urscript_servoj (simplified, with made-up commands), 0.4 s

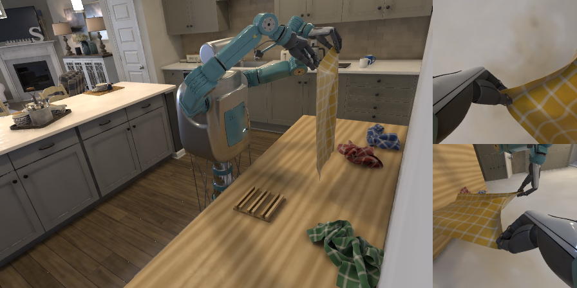R joints 131 38 -85 73 114 -68 -53, 565 -164 1418, 64 -1 -77, 10 99 7, 0, tips 14 44 124, 22 48 125, 5 48 125. L joints 104 23 -45 96 39 -97 38, 569 127 1422, 56 0 -83, -82 15 -55, 0, tips 15 -45 125, 20 -55 127, 3 -48 126. Torso joints 355. Base. Camera 866 -1141 1616, -56 71 -43, 81 57 -11
right: servoj([2.2895, 0.6608, -1.4766, 1.2742, 1.9970, -1.1915, -0.9289])
right: rq_move(255)
right: set_thumb([0.014, 0.044, 0.124])
right: set_index([0.022, 0.048, 0.125])
right: set_middle([0.005, 0.048, 0.125])
left: servoj([1.8144, 0.3971, -0.7792, 1.6769, 0.6836, -1.6889, 0.6552])
left: rq_move(255)
left: set_thumb([0.015, -0.045, 0.125])
left: set_index([0.020, -0.055, 0.127])
left: set_middle([0.003, -0.048, 0.126])
set_torso([0.355])
set_base([0.000, 0.000, 0.0000])

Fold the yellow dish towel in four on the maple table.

right: set_thumb([0.017, 0.062, 0.117])
right: set_index([0.020, 0.037, 0.120])
right: set_middle([0.005, 0.042, 0.122])
left: set_thumb([0.017, -0.066, 0.117])
left: set_index([0.020, -0.039, 0.120])
left: set_middle([0.004, -0.041, 0.122])
